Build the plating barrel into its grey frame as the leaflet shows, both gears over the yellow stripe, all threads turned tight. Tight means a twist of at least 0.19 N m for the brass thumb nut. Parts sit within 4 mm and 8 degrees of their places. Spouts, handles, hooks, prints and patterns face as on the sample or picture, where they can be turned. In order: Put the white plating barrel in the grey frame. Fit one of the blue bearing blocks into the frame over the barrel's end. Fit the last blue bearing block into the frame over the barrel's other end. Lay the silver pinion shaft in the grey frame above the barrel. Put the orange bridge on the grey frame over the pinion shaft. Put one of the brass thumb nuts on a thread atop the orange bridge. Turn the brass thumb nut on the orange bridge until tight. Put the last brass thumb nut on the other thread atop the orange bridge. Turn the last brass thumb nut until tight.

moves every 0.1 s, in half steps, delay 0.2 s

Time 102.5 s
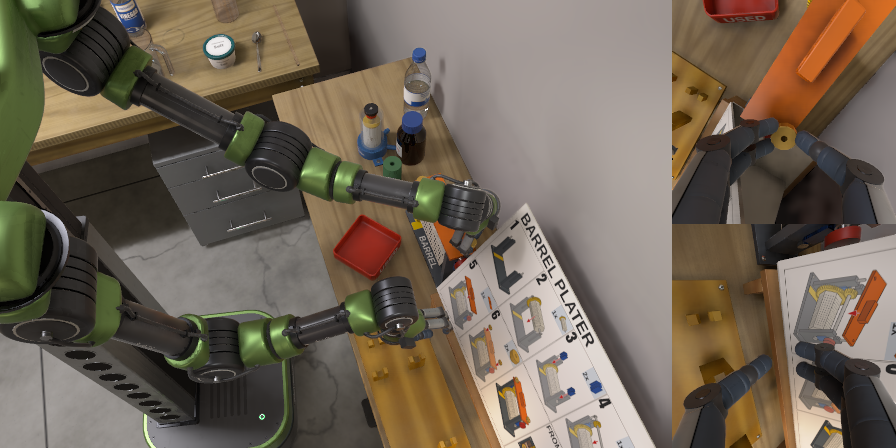C561 R529809355562577518574436521023t500479645i512520646m488519647e424775336 L550796399498600499569501572018t500520645i512486647m488484646e456735414

L497500503500516500500
L497500503500530500500
L497500503500542500500
L497500503500544500500
L497500503500546500500
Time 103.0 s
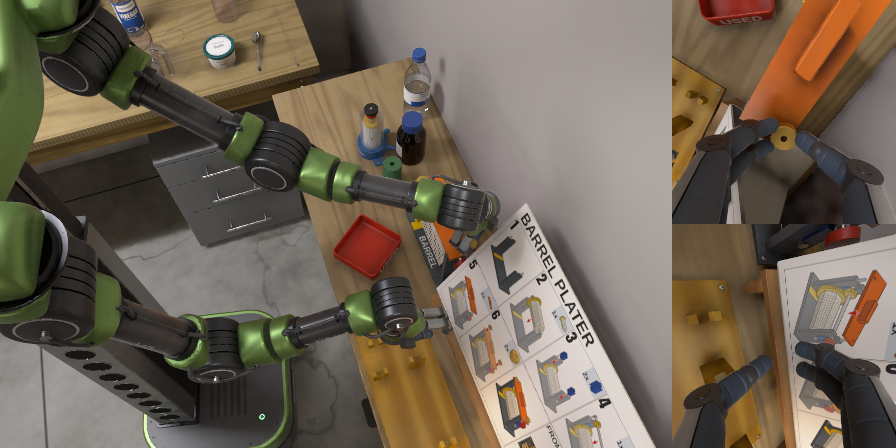C561 R529809355562577518574436521023t500479645i512520646m488519647e424775336 L550797399498600500574502568018t500520645i512486647m488484646e455736415

L497500503500546500500
L497500503500546500500
L497498503498542499500
L497500503498530499500
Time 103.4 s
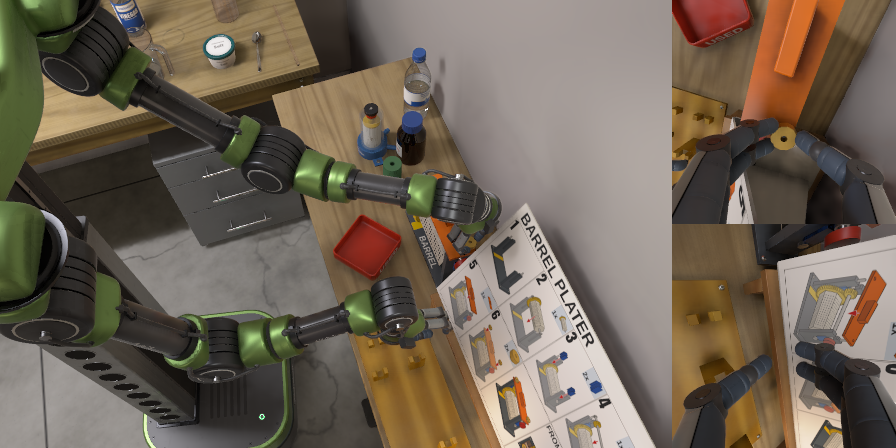C561 R529809355562577518574436521023t500479645i512520646m488519647e424775336 L550797399498600500589502546018t500520645i512486647m488484646e452741417

hold
hold
hold
hold
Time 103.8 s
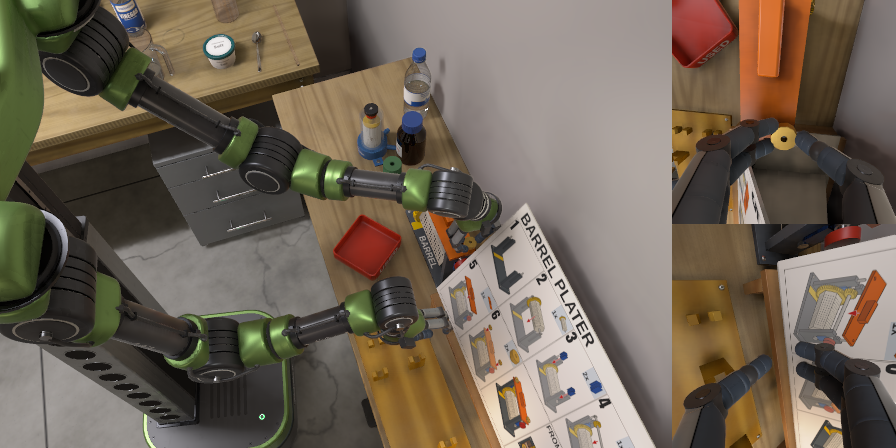C561 R529809355562577518574436521023t500479645i512520646m488519647e424775336 L550797399498600500596502529018t500520645i512486647m488484646e451744419

Lt500496499i500504499m500504499
Lt500501500i500501500m500501500
Lt500502500i500499500m500498500
Lt500503500i500497500m500497500
Lt500503500i500496500m500496500
Lt500503500i500496500m500496500
Lt500501500i500496500m500496500
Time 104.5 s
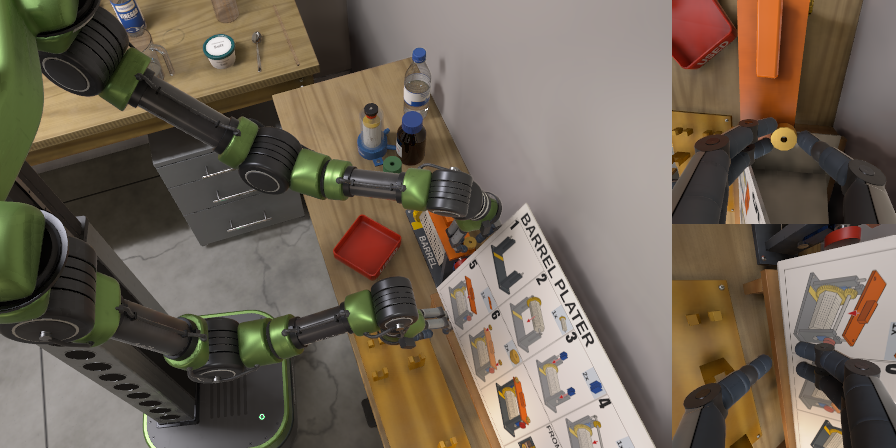C561 R529809355562577518574436521023t500479645i512520646m488519647e424775336 L550797399498600500596502528022t500522645i512484647m488482647e451744419

Li500495500
L488498490494500495500
L478500474480500486500
L489502473476500482500
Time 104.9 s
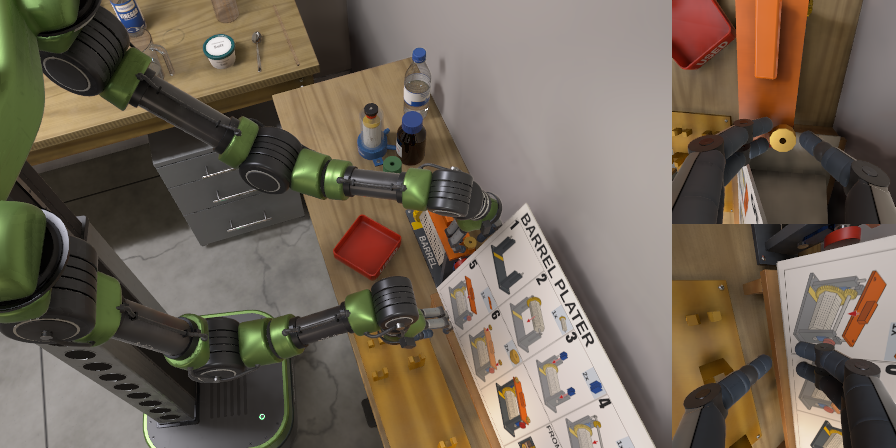C561 R529809355562577518574436521023t500479645i512520646m488519647e424775336 L550797399498600500596502528029t500524645i512479647m488477647e451745419

L525502489
L539500522491500495500t500498500
L527496556
L486500558
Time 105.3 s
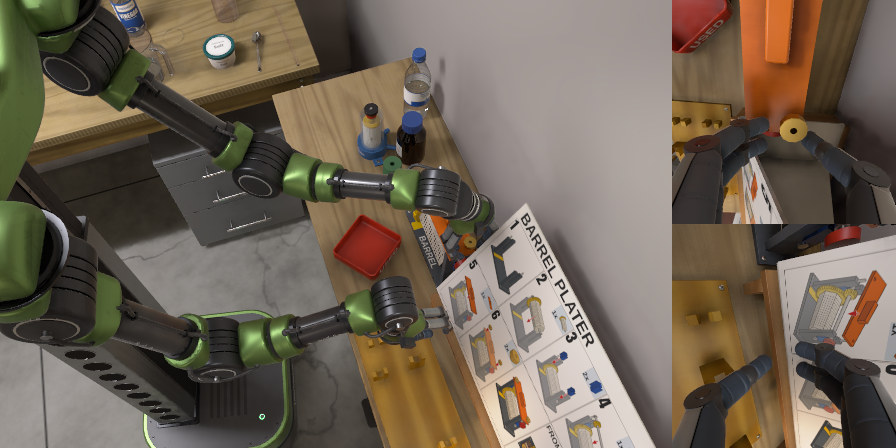C561 R529809355562577518574436521023t500479645i512520646m488519647e424775336 L549798396506599490596497528031t500525645i512477647m488477647e446750420

L447500536i500507498
L440500497m500506499
L463500454
L507498444
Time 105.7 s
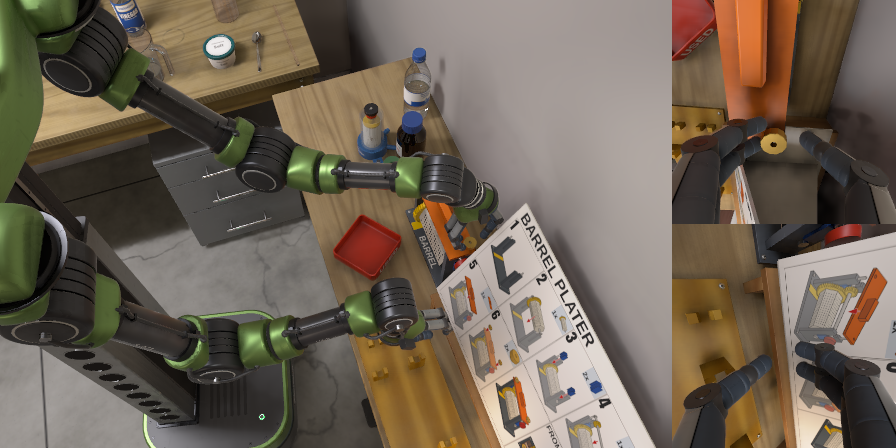C561 R529809355562577518574436521023t500479645i512520646m488519647e424775336 L550797402506599488596497529033t500524645i512475647m488473647e446752424

L549500463
L553500502t500493499i500500501
L530498548
L486498558t500499500
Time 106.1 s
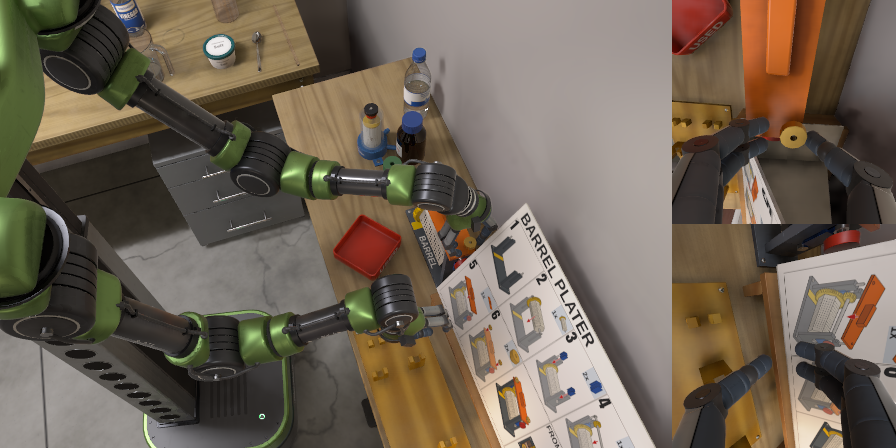C561 R529809356562577518574436521023t500479645i512520646m488519647e424775336 L549798397506599488596497529033t500527646i512477646m488477647e446751421

L446500541i500508498
L440500500i500507498m500503499
L464500455i500502499
L509498442
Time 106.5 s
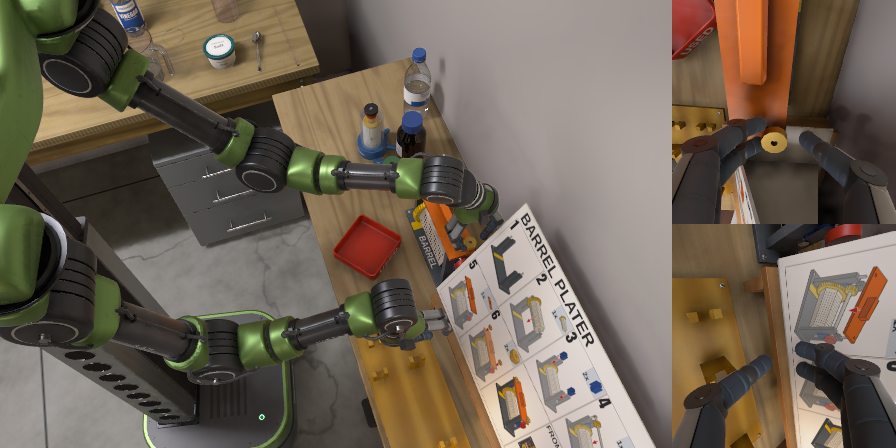C561 R529809355562577518574436521023t500479645i512520646m488519647e424775336 L550797402506599488596497528032t500524646i512475647m488474647e446751424

L549498463i500499500
L553500502
L529496547t500497499
L484498560i500502500
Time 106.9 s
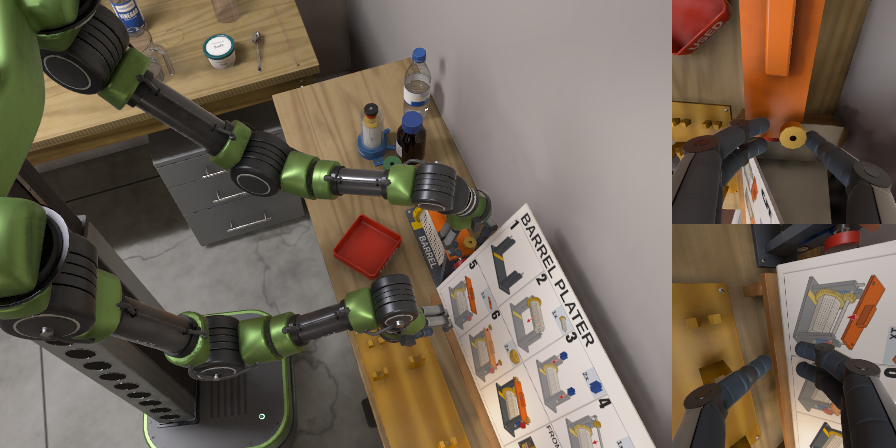C561 R529809356562577518574436521023t500479645i512520646m488519647e424775336 L549798397506599488596497529033t500527646i512477646m488477646e446751421

L446500541i500508499
L440500500i500507499
L463500454i500502500
L509498442t500501500m500501500
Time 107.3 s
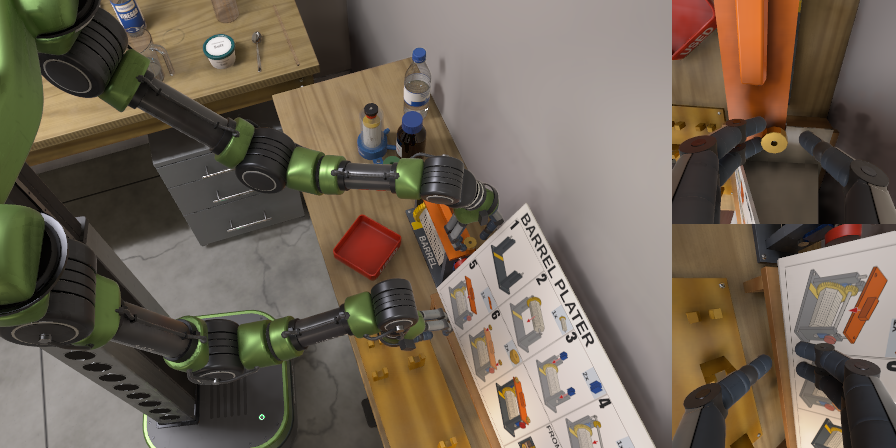C561 R529809355562577518574436521023t500479645i512520646m488519647e424775336 L550798402506599489596497528032t500524645i512475647m488474647e446752424

L550498461t500498500
L554500501t500493499
L529496550
L484498560t500499500
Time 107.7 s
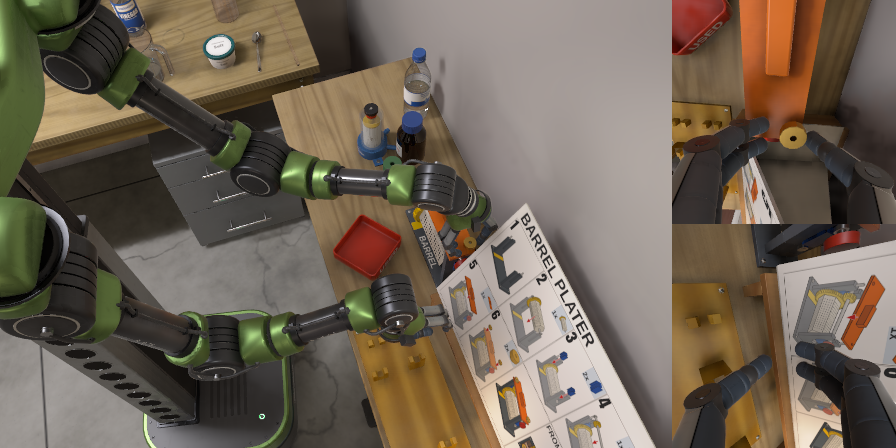C561 R529809356562577518574436521023t500479645i512520646m488519647e424775336 L549798397506599488596497529034t500527646i512477647m488476646e446751421

L444500542i500508498
L440500500i500507498
L464500455i500502500
L509498442
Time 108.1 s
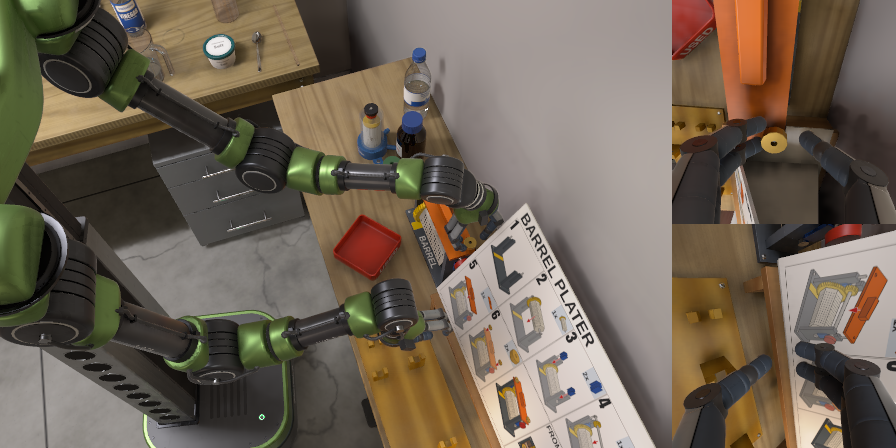C561 R529809355562577518574436521023t500479645i512520646m488519647e424775336 L550798402506599489596497528033t500524646i512475647m488474647e446752424

L550498461i500499500
L553498502t500493499
L530496548
L484498560t500499500
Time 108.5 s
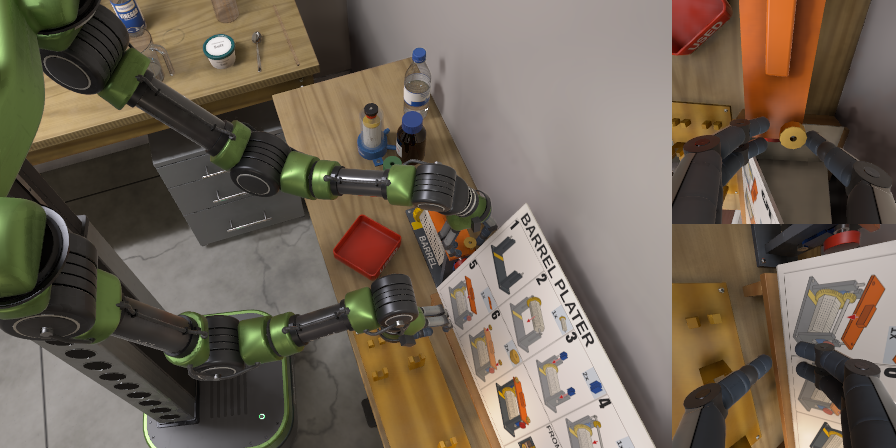C561 R529809356562577518574436521023t500479645i512520646m488519647e424775336 L549798397506599488596497529033t500527646i512477647m488476647e446751421

L446500541i500508499
L440500500i500508499
L463500454i500502500
L509498442
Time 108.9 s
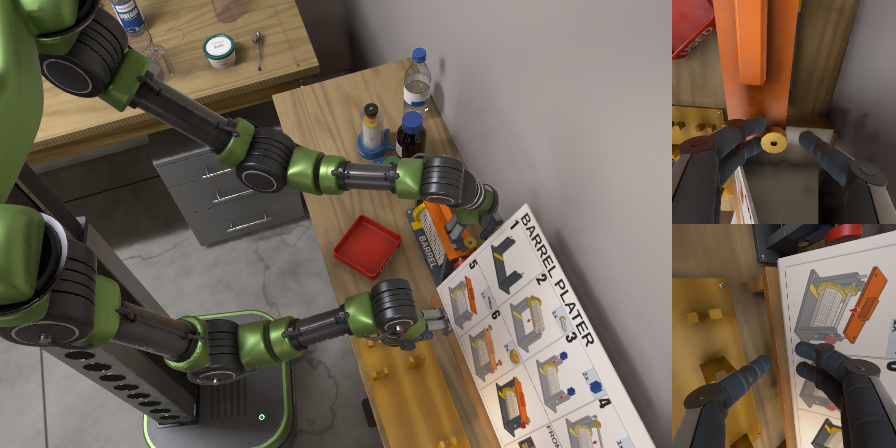C561 R529809355562577518574436521023t500479645i512520646m488519647e424775336 L550798402506599489596497528032t500524646i512475647m488474647e446752424

L550498461t500498499
L549500491t500493498
L513496519
L480498527t500499500
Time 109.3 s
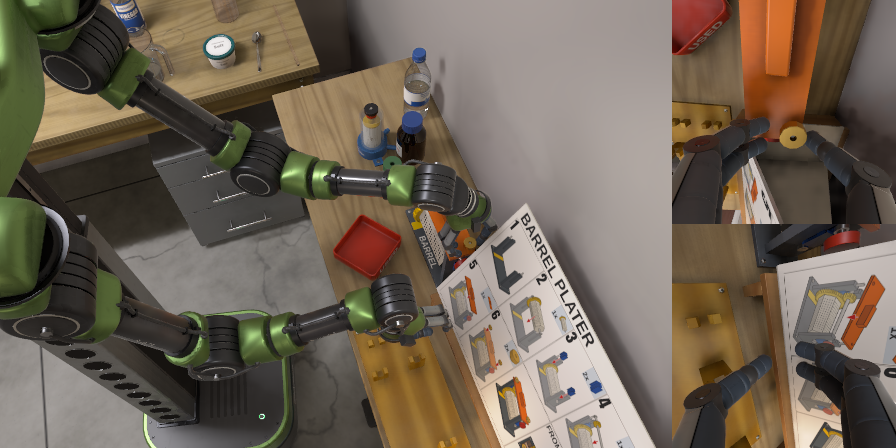C561 R529809356562577518574436521023t500479645i512520646m488519647e424775336 L549798397506599488596497529033t500527646i512477647m488476647e446751421

Li500505499
L484498516
Li500501500
hold
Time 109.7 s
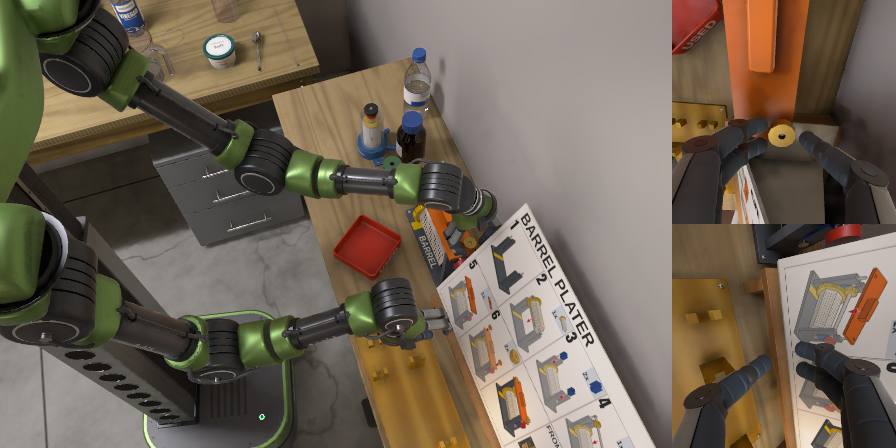C561 R529809355562577518574436521023t500479645i512520646m488519647e424775336 L550798399506599489596497528031t500524645i512476647m488476647e446751422

hold
hold
hold
hold
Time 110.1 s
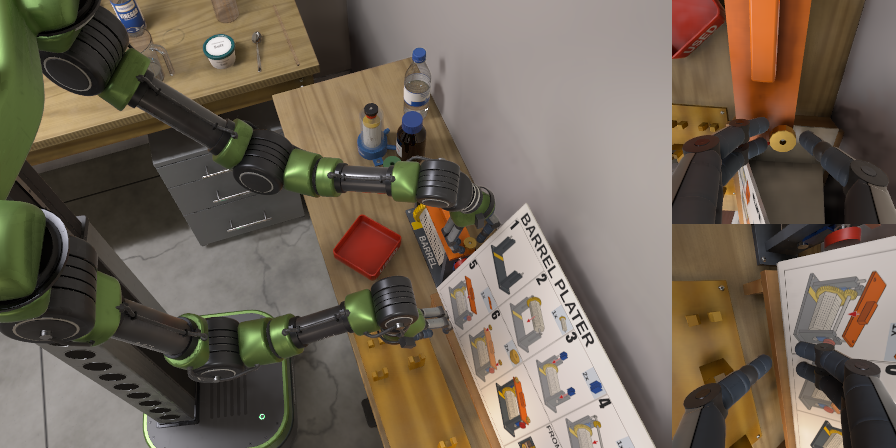C561 R529809355562577518574436521023t500479645i512520646m488519647e424775336 L550798399506599488596497528031t500524646i512477647m488476647e446751423

L497498500
hold
hold
hold
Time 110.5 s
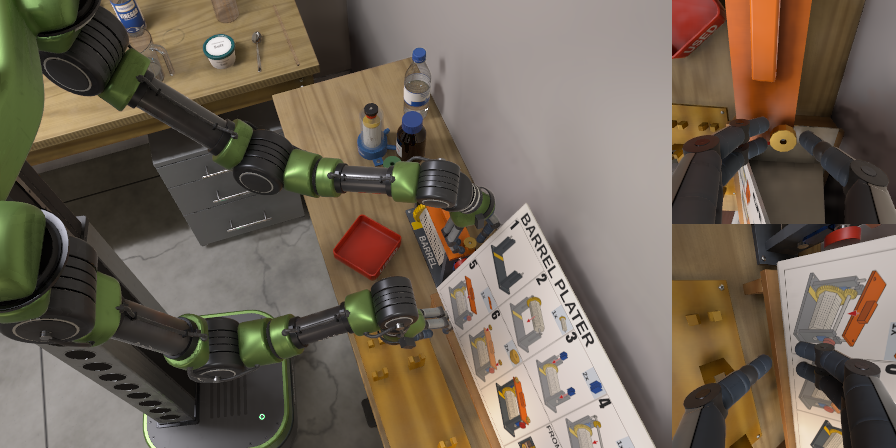C561 R529809355562577518574436521023t500479645i512520646m488519647e424775336 L550798399506599488596497528031t500524646i512477647m488476647e446751423

hold
hold
L485498480
L480498465
L506498471
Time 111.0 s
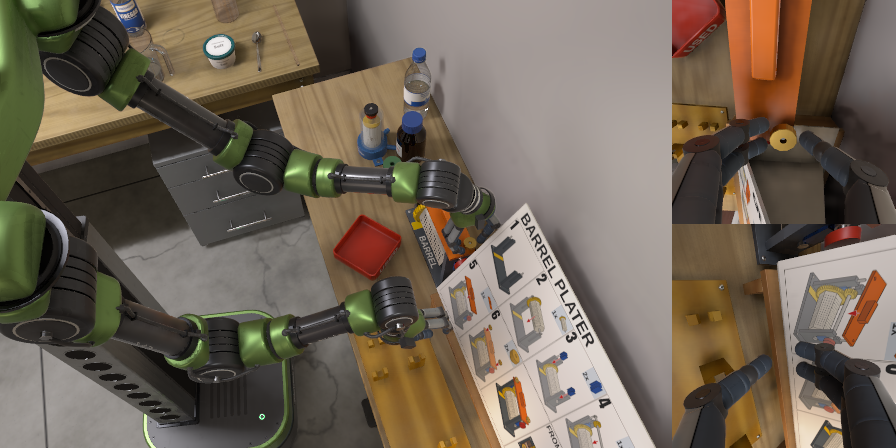C561 R529809355562577518574436521023t500479645i512520646m488519647e424775336 L550798399506599488596497528031t500524646i512477647m488476647e446751422

L538498498
L536498538
L509498565
L464500553
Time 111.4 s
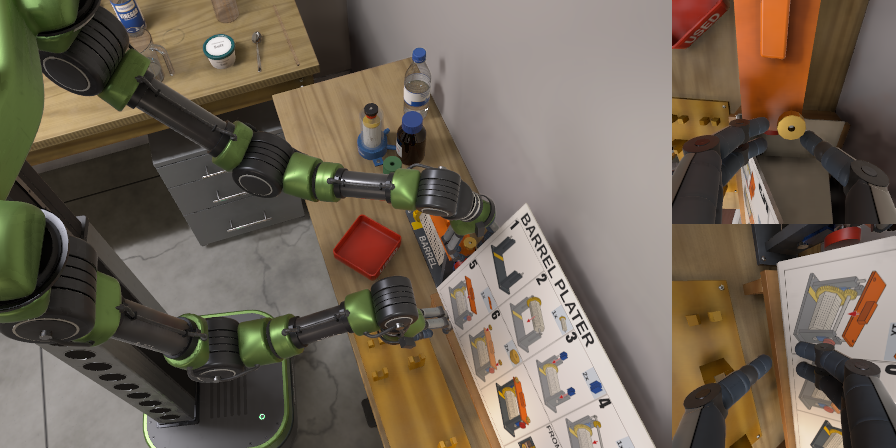C561 R529809355562577518574436521023t500479645i512520646m488519647e424775336 L551798395506599489596497528031t500525646i512477647m488476647e447749420

L437500520i500508498
L449500474m500505499
L482498441i500501500
L531496450m500501500
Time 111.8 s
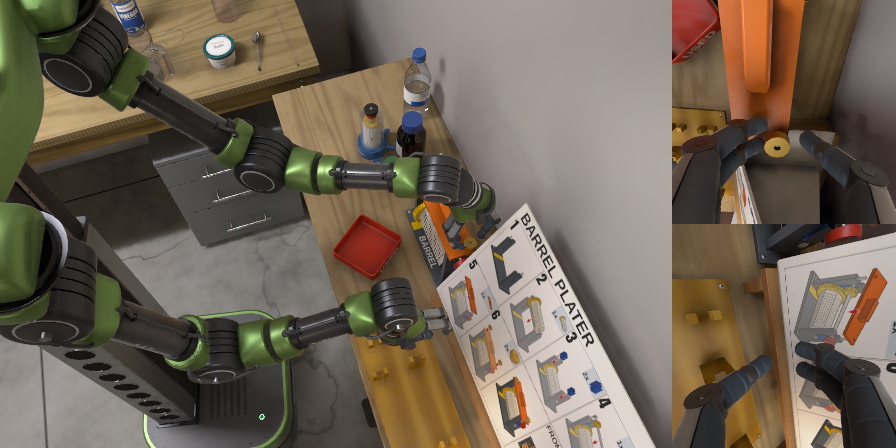C561 R529809355562577518574436521023t500479645i512520646m488519647e424775336 L549798402506599488596497529032t500524646i512476647m488475647e445753424

L558498478500500500500
L544498526t500493498
L510498560t500498499
L464500553
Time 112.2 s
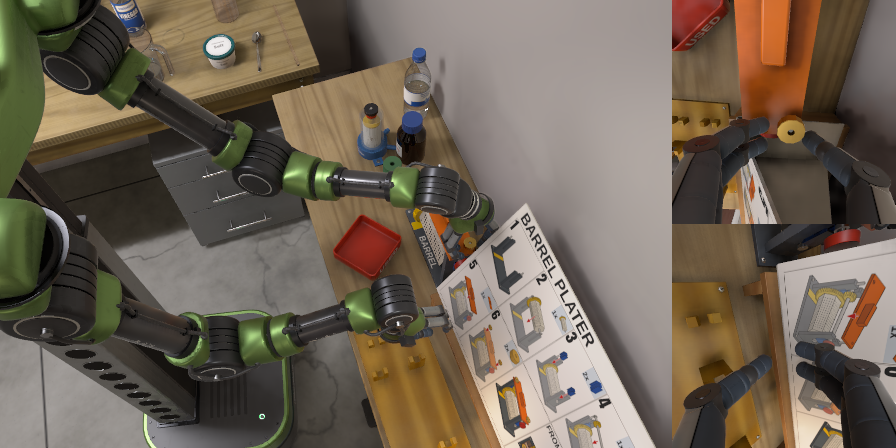C561 R529809356562577518574436521023t500479645i512520646m488519647e424775336 L551798396506599489596497529032t500526646i512477647m488477646e447749421

L437500523498500499500i500508498
L449502476i500504499
L483500442t500501501i500501500
L531498450
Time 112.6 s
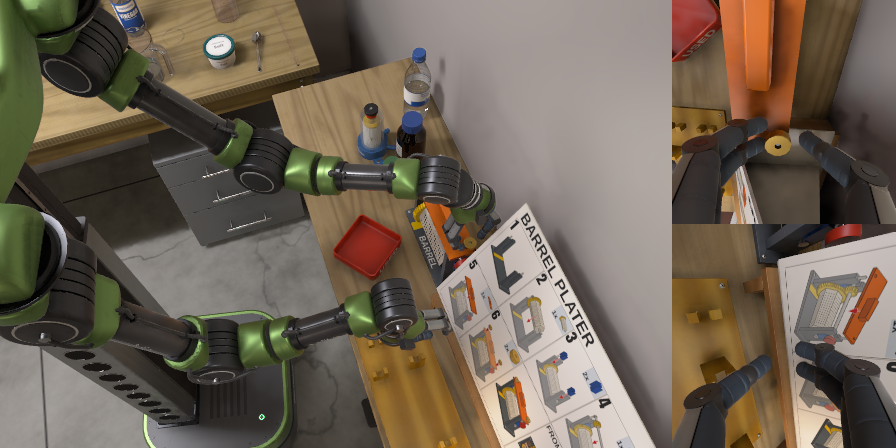C561 R529809355562577518574436521023t500479645i512520646m488519647e424775336 L549798402507599489596497529031t500524645i512476647m488475647e445753424

L556500476t500494499
L544498526t500494499
L510498560t500498499i500499500
L464500553i500505499
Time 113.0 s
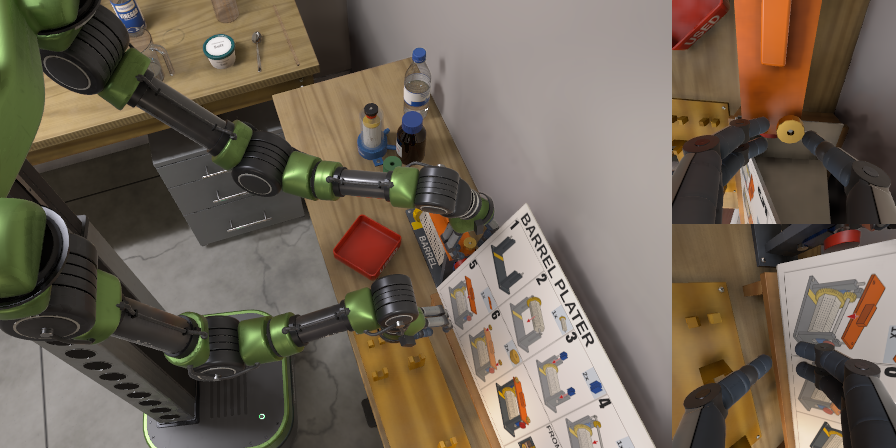C561 R529809356562577518574436521023t500479645i512520646m488519647e424775336 L551798396506599488596497529032t500526646i512477647m488476647e447750421

L437502523i500508498
L449500476t500501500i500504499
L483498442i500501500
L531498450
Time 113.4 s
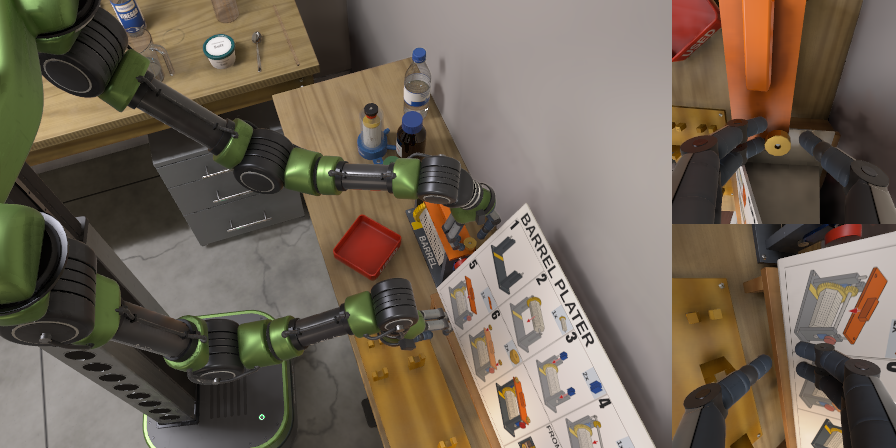C561 R529809355562577518574436521023t500479645i512520646m488519647e424775336 L549798402507599488596497529031t500524645i512476647m488475647e445753424

L558498478t500494500
L544498526t500493499
L510498560t500498500
L464500553
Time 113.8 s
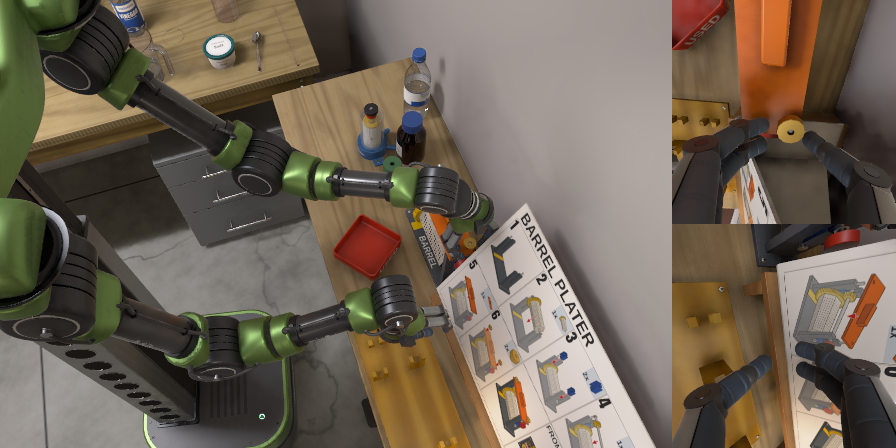C561 R529809356562577518574436521023t500479645i512520646m488519647e424775336 L551798396506599488596497529032t500526646i512477646m488476647e447749421

L439500527i500509499
L460500498i500504499
L498498477i500501500
L522498477
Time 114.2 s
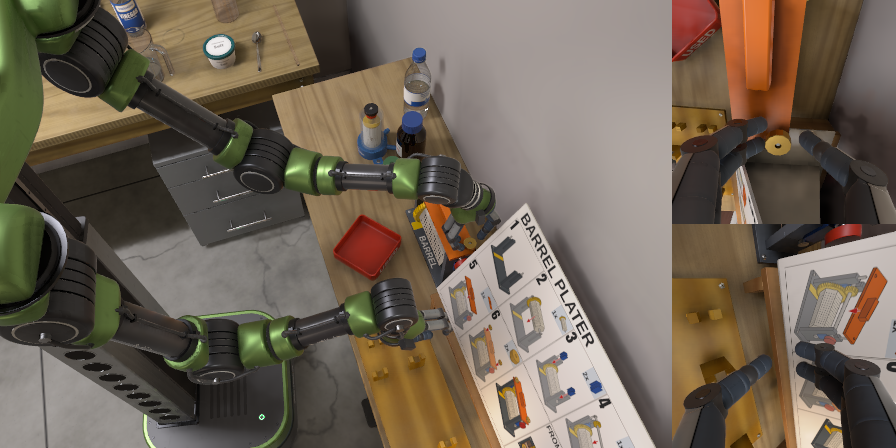C561 R529809355562577518574436521023t500479645i512520646m488519647e424775336 L549798402507599488596497529031t500524645i512476647m488475647e445753424

hold
Li500499500
hold
hold
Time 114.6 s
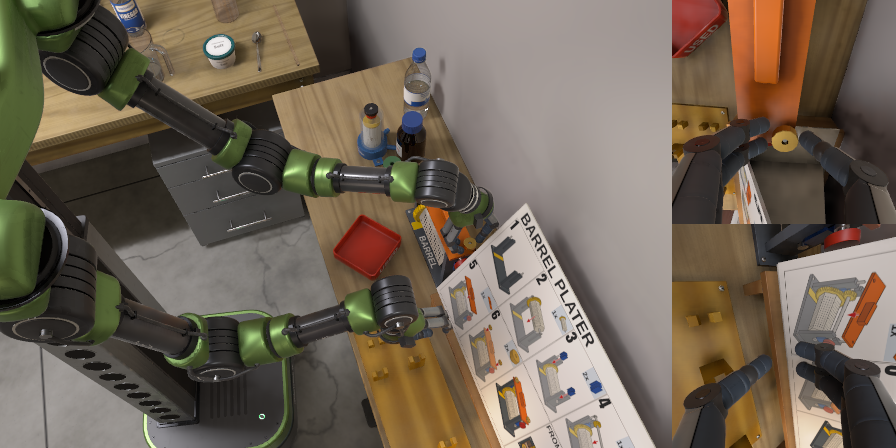C561 R529809355562577518574436521023t500479645i512520646m488519647e424775336 L550798399506599488596497529030t500524646i512477647m488476647e446751423

hold
hold
L485498480
L481498466
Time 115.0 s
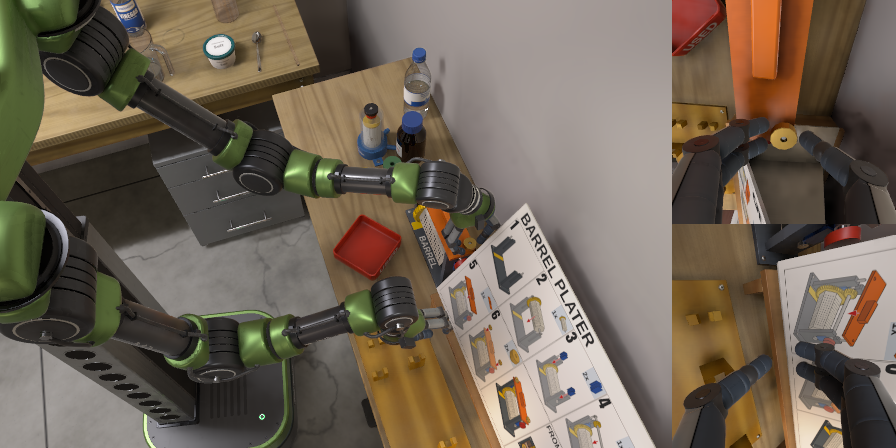C561 R529809355562577518574436521023t500479645i512520646m488519647e424775336 L550798399507599488596497529030t500524646i512477646m488476647e446751422

L506498474
L538498498
L535498527
L507498539500500500500
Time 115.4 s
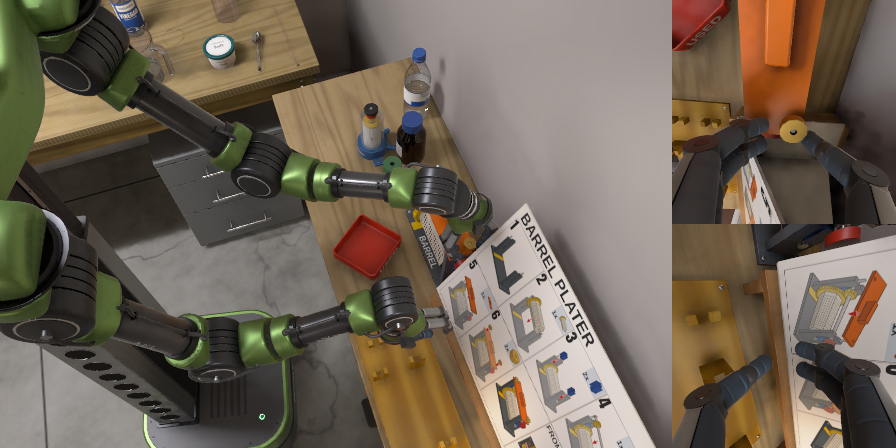C561 R529809355562577518574436521023t500479645i512520646m488519647e424775336 L549798395507599488596497529032t500526646i512477646m488476647e445752421

L466500529
L444500508i500507499
L453500479
L481498463i500502500
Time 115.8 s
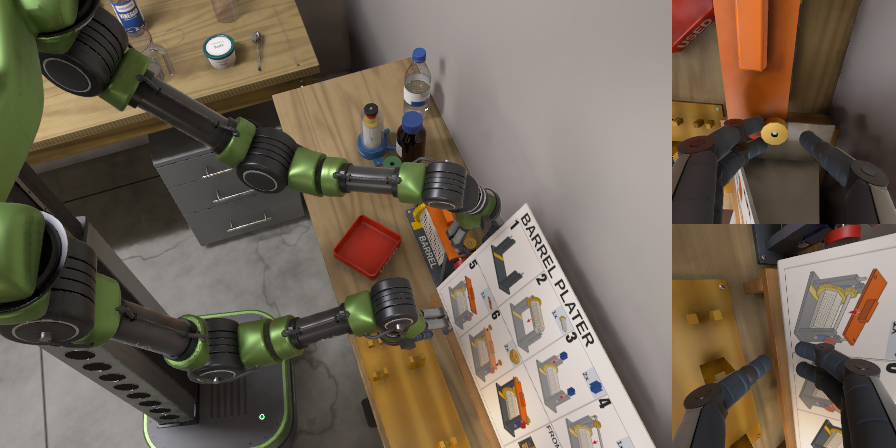C561 R529809355562577518574436521023t500479645i512520646m488519647e424775336 L552798399506599488596497529032t500524646i512474647m488477647e447749422

L523500472i500501500
L550500492t500492498i500499500
L542498522t500493498
L508498538t500498500
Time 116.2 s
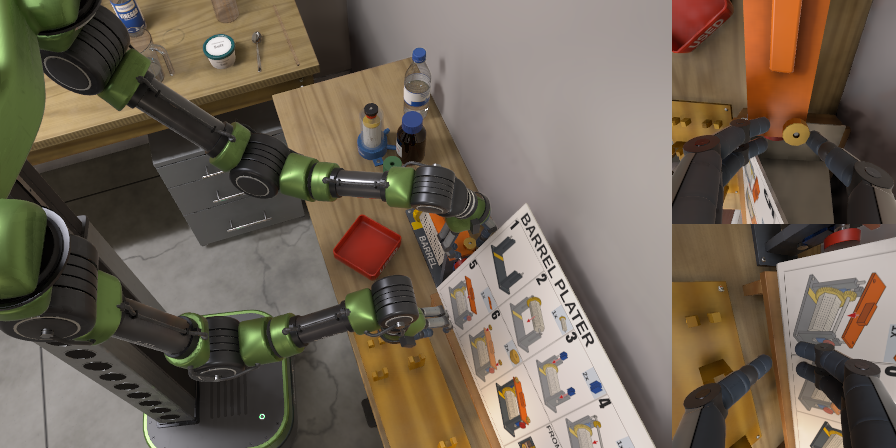C561 R529809356562577518574436521023t500479645i512520646m488519647e424775336 L548798396507599488596497529034t500529646i512478646m488477647e444752421

L467500530t500501501
L443500510i500508499
L453500479t500501500
L482498462
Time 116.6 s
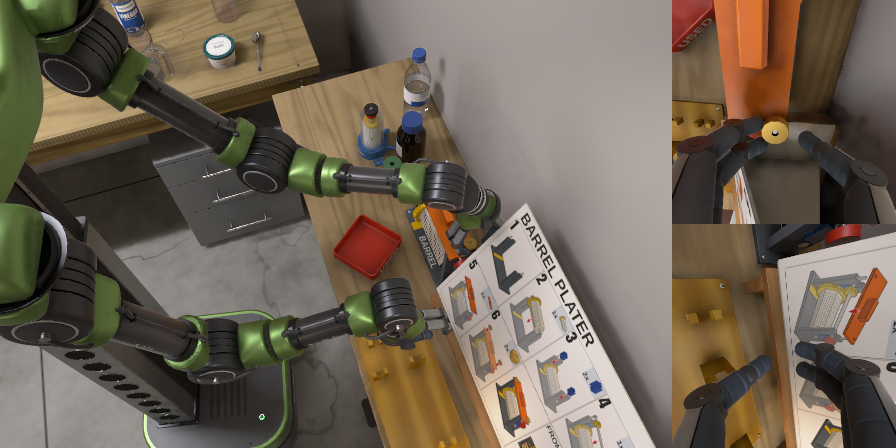C561 R529809355562577518574436521023t500479645i512520646m488519647e424775336 L552798399506599488596497529032t500524645i512473647m488477647e447749422

L524500471i500500501
L552500491t500492498i500499500
L539498522t500493498
L508498540t500498500i500499500
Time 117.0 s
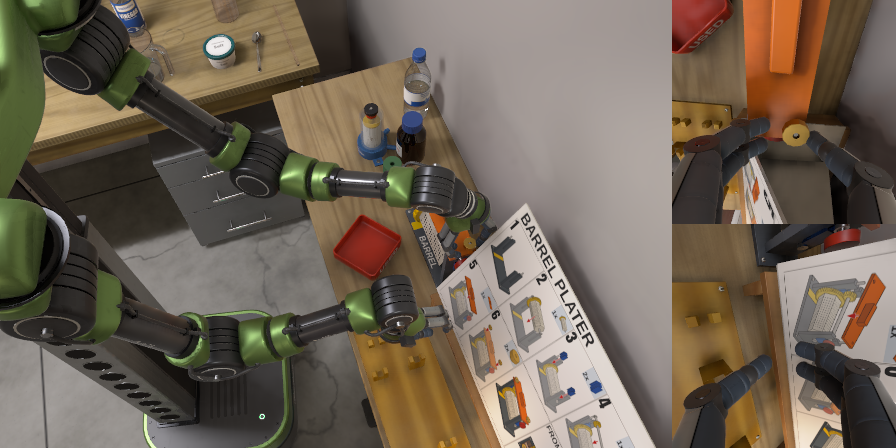C561 R529809356562577518574436521023t500479645i512520646m488519647e424775336 L548798396507599488596497529035t500529646i512478646m488477647e445752421

L467500530t500501501
L444500511i500507499
L453500479t500501500
L481498461
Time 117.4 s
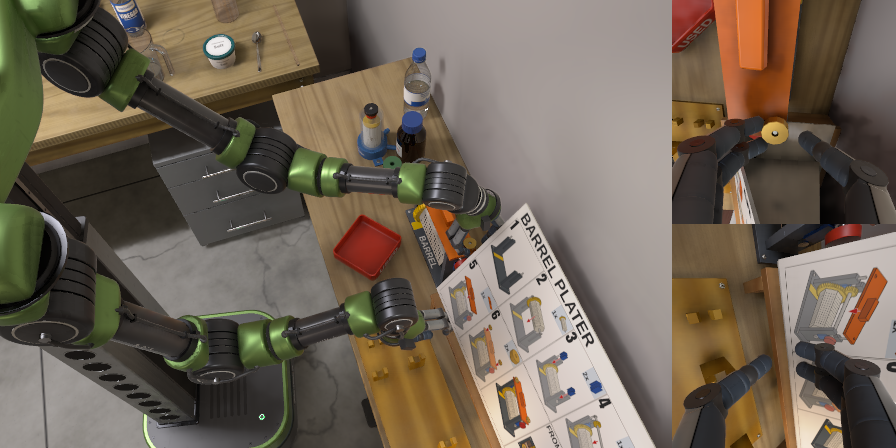C561 R529809355562577518574436521023t500479645i512520646m488519647e424775336 L552798399506599489596497529032t500524645i512473647m488477647e447749422

L524500471t500495499i500500501
L550500490502500501500t500492498i500499500
L533500514512500507500t500493499
L498500527524496512500t500498500i500499500
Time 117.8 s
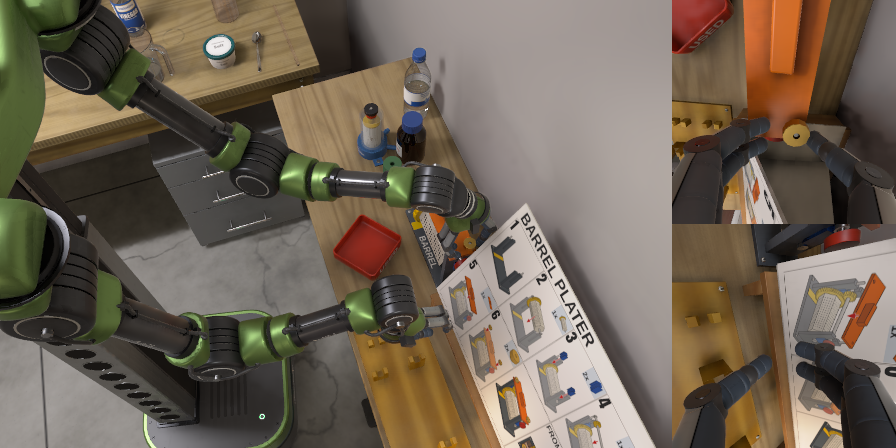C561 R529809356562577518574436521023t500479645i512520646m488519647e424775336 L548798396507599488596497529035t500529646i512478646m488477647e445752421

L480500525521472512500t500501500
L482498516514444509500i500503499
L489496507505422504500t500501500
L494496501503418500500i500501500
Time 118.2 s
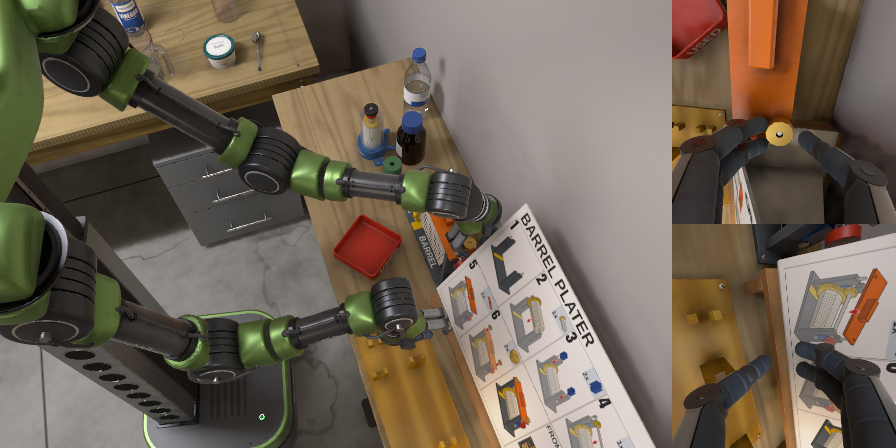C561 R529809355562577518574436521023t500479645i512520646m488519647e424775336 L551799398501600498595500532030t500523645i512475647m488477647e450745419

L496496499501438498500
hold
hold
hold
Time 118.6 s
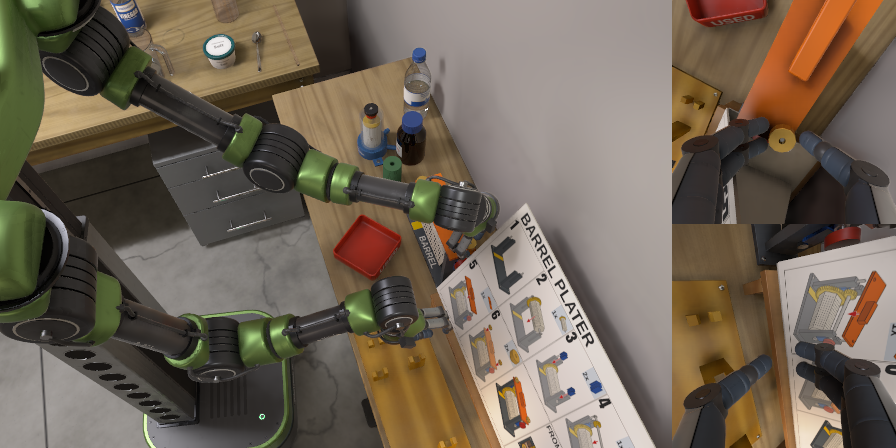C561 R529809355562577518574436521023t500479645i512520646m488519647e424775336 L550798399500600500573500569031t500525645i512477646m488477647e455736414

hold
hold
L496498502
Lt500492500i500508500m500509500
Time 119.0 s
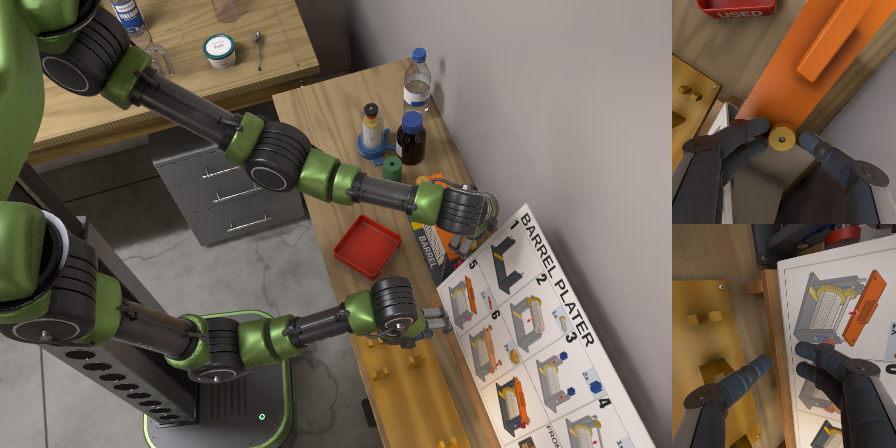C561 R529809355562577518574436521023t500479645i512520646m488519647e424775336 L550798399500600500569500573031t500525645i512477647m488477647e456735414

Lt500498499i500502499m500502499
Lt500488496i500509497m500509497
Lt500496500i500505500m500505500
Lt500503501i500503501m500498501
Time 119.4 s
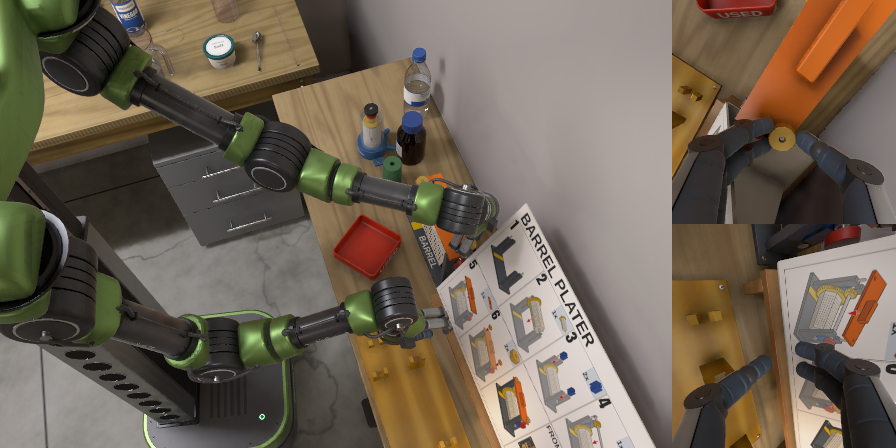C561 R529809355562577518574436521023t500479645i512520646m488519647e424775336 L550798399500600500569500572021t500519644i512482645m488481646e456735414

Lt500494498i500504499m500505498
Lt500482492i500513494m500514494
Lt500478490i500516493m500517493
L497498503500512500500t500479490m500516494
L496498502500536500500t500478490i500517493m500518493
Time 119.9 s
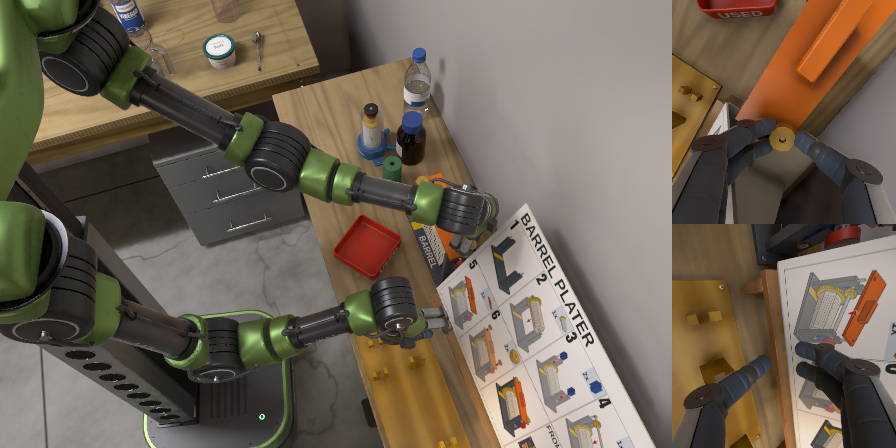C561 R529809355562577518574436521023t500479645i512520646m488519647e424775336 L550798399500600500569500572017t500518644i512484646m488483645e456735414

L496498502500558500500i500518493
L496498502500570500500t500476488i500520492m500520492
L496498502500574500500
L496498502500576500500
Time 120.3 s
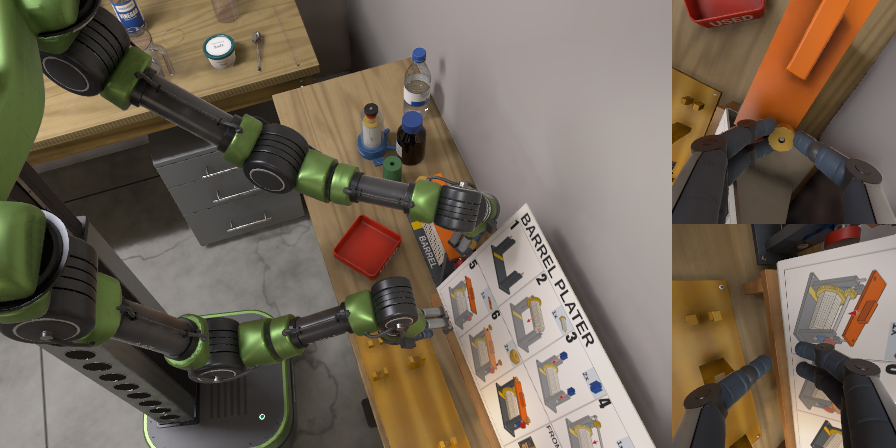C561 R529809355562577518574436521023t500479645i512520646m488519647e424775336 L550799399500600500579500561015t500516643i512484645m488484645e454739415

L496498502498578499500
L496498502498578499500
L495498503498564499500
L496498505501540498500
